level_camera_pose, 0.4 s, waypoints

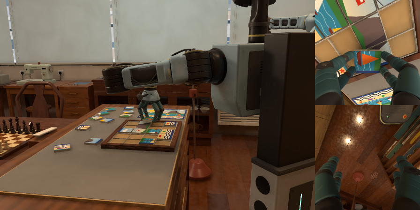R 558 132 1438, 0 100 0, -90 0 -43, 112, tips 19 -66 131, 19 66 131, -19 66 131, -19 -66 131. L -38 338 1214, -1 100 0, -82 -1 58, 50, tips 19 33 131, 19 -33 131, -19 -33 131, -19 34 131. Base. Camera 397, 0 22 97, 100 2 0
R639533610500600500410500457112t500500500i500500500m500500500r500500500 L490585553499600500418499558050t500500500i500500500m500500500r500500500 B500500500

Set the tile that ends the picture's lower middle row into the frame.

R639533609500600500410500457112 L499585555499600500402499518036t500488498i500520495m500522495r500479495
